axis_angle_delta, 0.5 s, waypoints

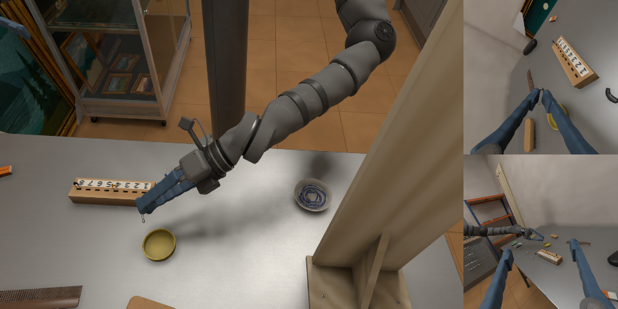R 493 -388 271, 51 86 -8, 85 -51 -14, 124. L 693 11 101, 49 -74 -46, -52 19 -84, 6. Camera 953 252 647, -61 -15 -78, -23 97 -1

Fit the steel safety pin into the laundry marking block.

right position: 0.0 0.0 0.0
left position: -2.7 -1.9 1.4; rotation: -0.83 -0.02 0.56 37.8; gripper: 0.6
